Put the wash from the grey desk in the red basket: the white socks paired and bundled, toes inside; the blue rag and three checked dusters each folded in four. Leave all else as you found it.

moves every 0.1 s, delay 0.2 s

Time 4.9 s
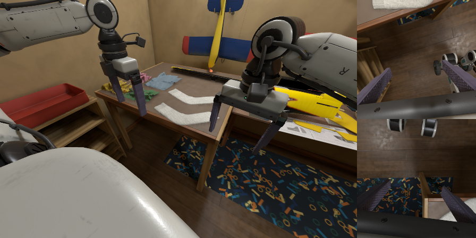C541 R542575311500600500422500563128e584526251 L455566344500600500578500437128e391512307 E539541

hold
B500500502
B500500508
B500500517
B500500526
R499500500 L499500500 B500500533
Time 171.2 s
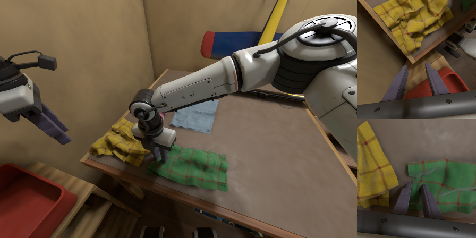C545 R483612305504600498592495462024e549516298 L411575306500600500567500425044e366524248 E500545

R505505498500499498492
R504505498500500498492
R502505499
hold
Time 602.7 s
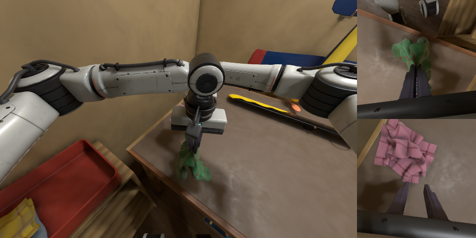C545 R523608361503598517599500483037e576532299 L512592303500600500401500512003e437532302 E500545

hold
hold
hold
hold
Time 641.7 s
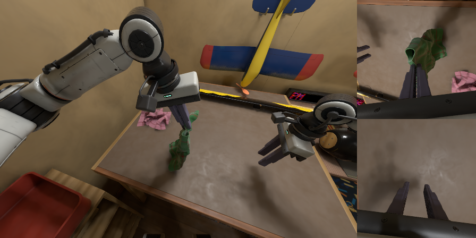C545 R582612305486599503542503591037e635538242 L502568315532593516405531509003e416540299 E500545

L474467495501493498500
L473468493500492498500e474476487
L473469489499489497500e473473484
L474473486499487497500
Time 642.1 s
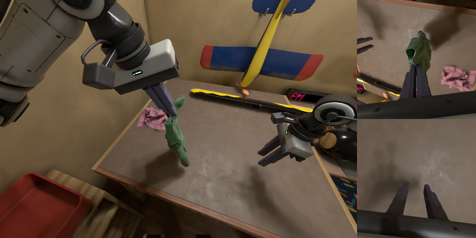C545 R582612305486599503542503591037e635537242 L491552312533592522406535498003e405530294 E500545

L484484491499492498500
L495495498499497500500
hold
L501501500
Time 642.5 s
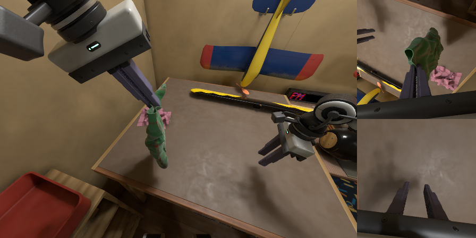C545 R582612305486599503542503591037e635538242 L485547309533591524408537488003e399525290 E500545

hold
hold
hold
hold
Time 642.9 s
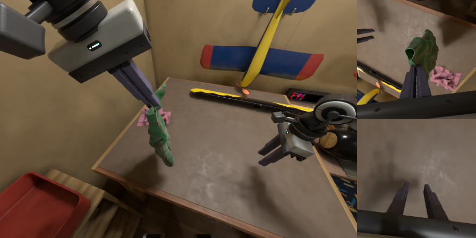C545 R582612305486599503542503591037e635538242 L485547309533591524408536488003e399525290 E500545

B500500501
B500500510
B500500526
B500500543
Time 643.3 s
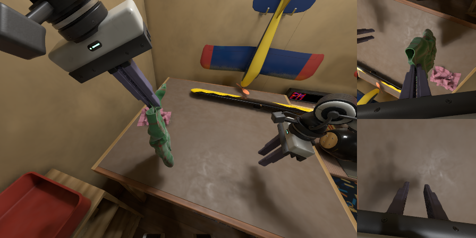C545 R582612305486599503542503591037e635538241 L485547309533591524408536488003e400525292 E500545

R499500501 B500500555
R499500501 L499500500 B500500560
B500500559
B500500553
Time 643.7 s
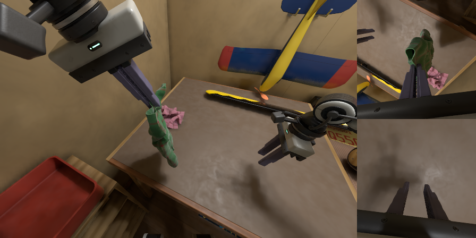C545 R582612305486599503542503591037e636538239 L485547309533591524408536488003e401525293 E500545

B500500540
B500500522
R501500499
L502500500
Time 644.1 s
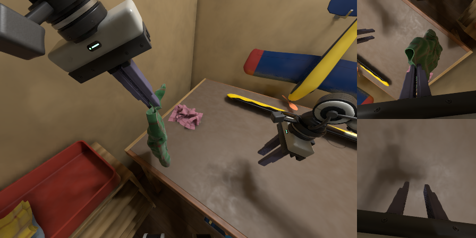C545 R582612305486599503542503591037e635538242 L485547309533591524408537488003e399525291 E500545

hold
hold
hold
hold
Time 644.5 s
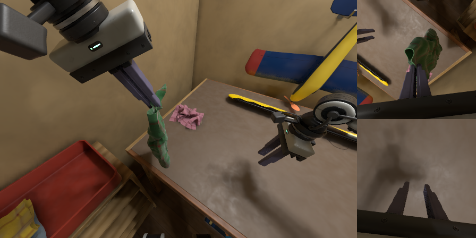C545 R582612305486599503542503591037e635538242 L485547309533591524408536488003e400525291 E500545

hold
hold
hold
hold
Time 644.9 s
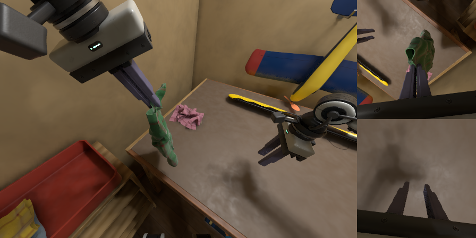C545 R582612305486599503542503591037e635538242 L485547309533591524408536488003e400525291 E500545

hold
hold
hold
hold
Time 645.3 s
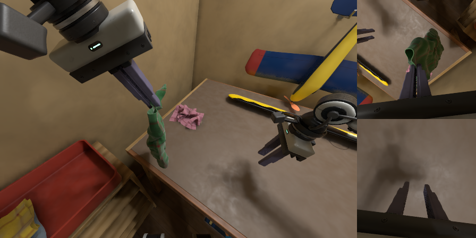C545 R582612305486599503542503591037e635538242 L485547309533591524408536488003e400525291 E500545

hold
hold
L491500502499496499500
L481500505497492498500
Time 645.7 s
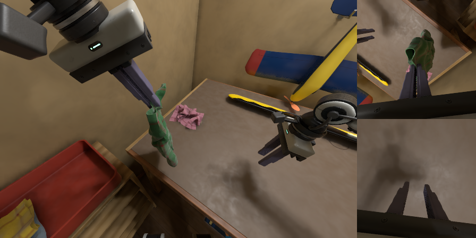C545 R582612305486599503542503591037e635538242 L485547309533591524408536488003e400525291 E500545

L473500507496489497500
L469500508495486497500
L465500508495485496500
L462500509495484495500
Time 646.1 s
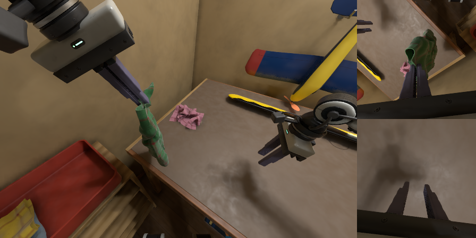C545 R582612305486599503542503591037e635538242 L474547312533591524413539471003e391528285 E500545

L460500509495483495500
L460499509495483496500
L461500508496484497500
L462501506496485497500
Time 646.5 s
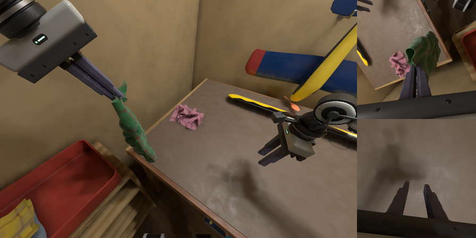C545 R582612305486599503542503591037e635538242 L455547316533591526428542445003e380532275 E500545

L460504505496485496500e480504471
L458507504497485497500e480504468
L462508502497486498500e484503471
L470507502498489498500
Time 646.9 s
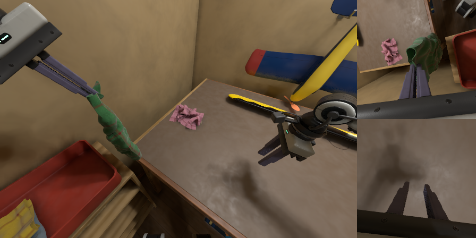C545 R582612305486599503542503591037e635538242 L437549318532590528445542428003e371534262 E500545

L483504502499494499500
hold
L500500500
hold
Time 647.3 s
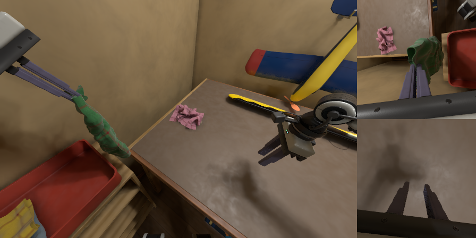C545 R582612305486599503542503591037e635538242 L430550319531590529452542423003e368534256 E500545

hold
hold
hold
hold
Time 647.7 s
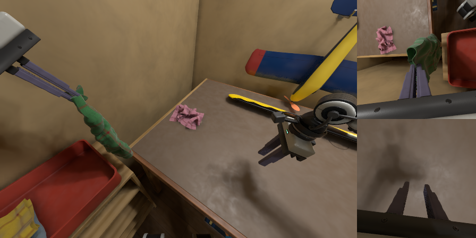C545 R582612305486599503542503591037e635538242 L431550319531590529452542423003e368534256 E500545

hold
hold
hold
hold
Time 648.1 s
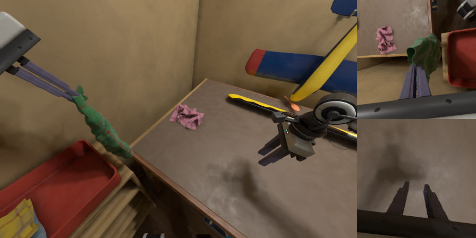C545 R582612305486599503542503591037e635538242 L431550319531590529452542423003e368534256 E500545

hold
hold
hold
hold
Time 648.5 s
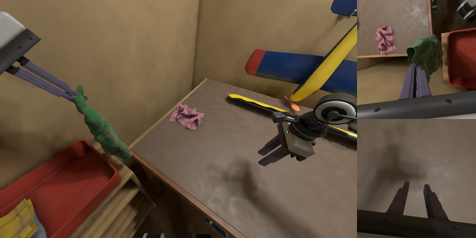C545 R582612305486599503542503591037e635538242 L431550319531590529452542423003e368534256 E500545

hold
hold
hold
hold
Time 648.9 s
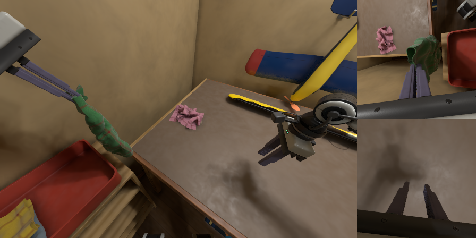C545 R582612305486599503542503591037e635538242 L431550319531590529452542423003e368534256 E500545

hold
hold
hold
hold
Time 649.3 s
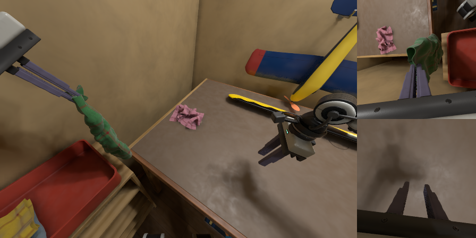C545 R582612305486599503542503591037e635538242 L431550319531590529452542423003e368534256 E500545

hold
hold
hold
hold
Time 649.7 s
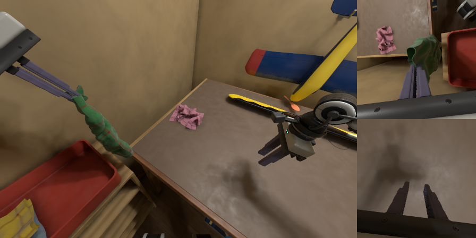C545 R582612305486599503542503591037e635538242 L431550319531590529452542423003e368534256 E500545

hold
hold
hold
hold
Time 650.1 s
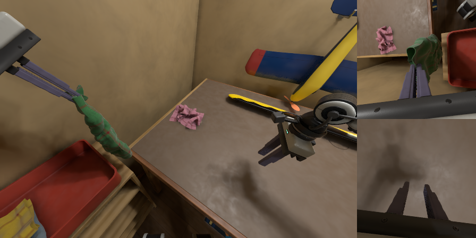C545 R582612305486599503542503591037e635538242 L431550319531590529452542423003e368534256 E500545

L491512501502500503500
L482524501504500507500
L481526496503500507500
L483524490501500505500
L483521483500500504500
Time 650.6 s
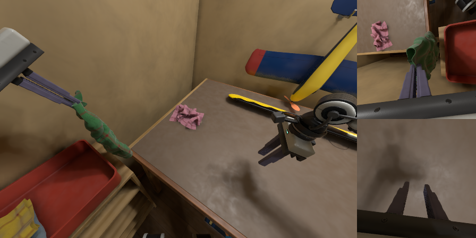C545 R582612305486599503542503591037e635538242 L425558318524591533449541425003e365536249 E500545

L483518476499500503500
L482516473498500502500
L482516473497500502500
L483517474496500502500
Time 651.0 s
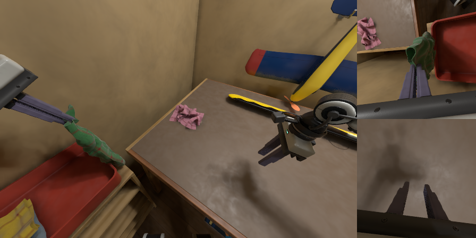C545 R582612305486599503542503591037e635538242 L416568307520593531447537424003e362535233 E500545

L483518475496500503500
L483519476496500503500
L484519476496500502500
L484519476496499503500
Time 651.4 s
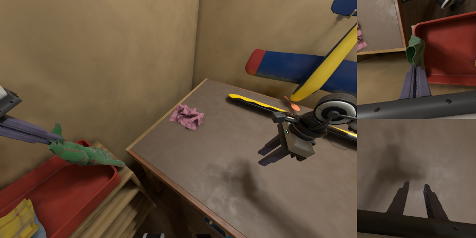C545 R582612305486599503542503591037e635538242 L408576296516595526445530422003e362532217 E500545

L484519477495499503500
L484519477495500502500
L483519476495500502500e507496477
L483519476495500503500
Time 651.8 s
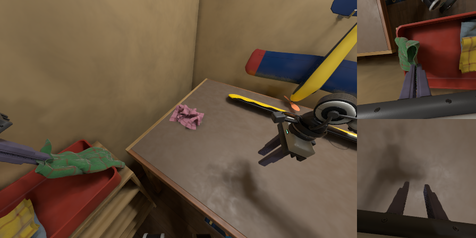C545 R582612305486599503542503591037e635538242 L402584287513597520445524420003e364528205 E500545

L483519476494500503500
L483521475494500504500
L482522474494500504500
L484520476494500504500
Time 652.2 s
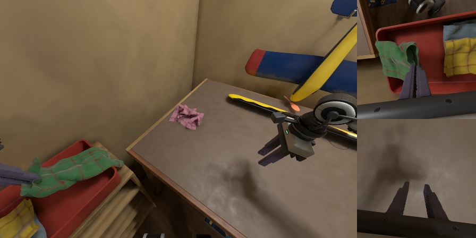C545 R582612305486599503542503591037e635538242 L394593276508599512444515419003e368526196 E500545

L487516480495500503500
L492509489
L497502497499500501500
hold
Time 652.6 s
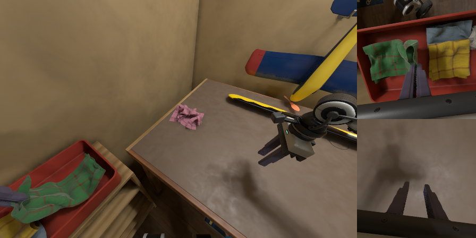C545 R582612305486599503542503591037e635538242 L389600268504600506443507418003e370523191 E500545

L500500500
hold
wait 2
L506505509
L513510517499500501500
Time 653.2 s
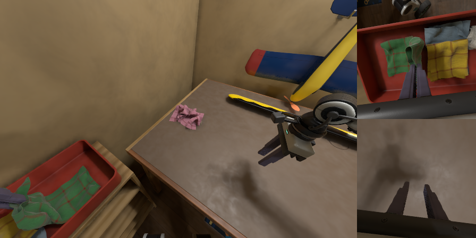C545 R582612305486599503542503591037e635538242 L389600268504600505443506418003e370523191 E500545

L515513520
L514515520499500501500
L513517519498500501500
L513519517498500501500
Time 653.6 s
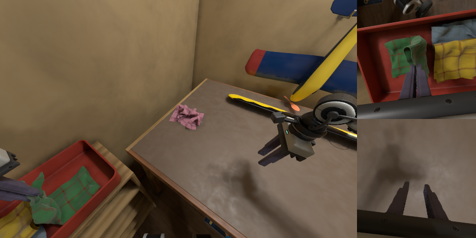C545 R582612305486599503542503591037e635538242 L394604275502600504443505418003e365527205 E500545

L512520516499500501500
L510521515499500502500
L509522514499500501500
L508524512499500501500
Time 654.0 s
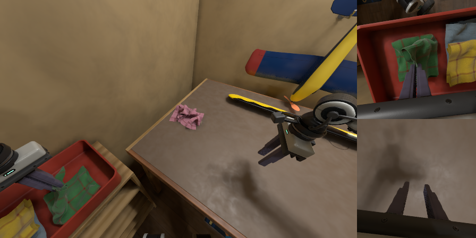C545 R582612305486599503542503591037e635538242 L399613282501600501443501418003e362533220 E500545

L507525509
L505524507
L503515504
hold
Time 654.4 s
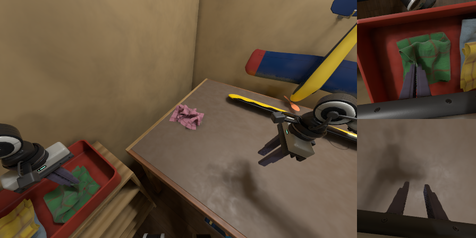C545 R582612305486599503542503591037e635538242 L403625287499600499443499418003e361538229 E500545

hold
hold
hold
L500504500
L500509500
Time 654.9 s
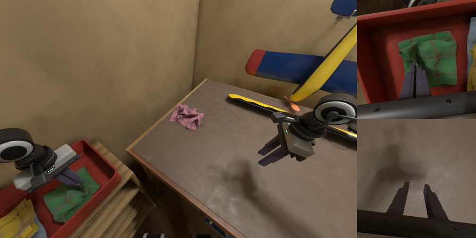C545 R582612305486599503542503591037e635538242 L403626288499600500443500418003e361538229 E500545

L500511500
L500510500500500500505
L500506501
L501501502500500500511
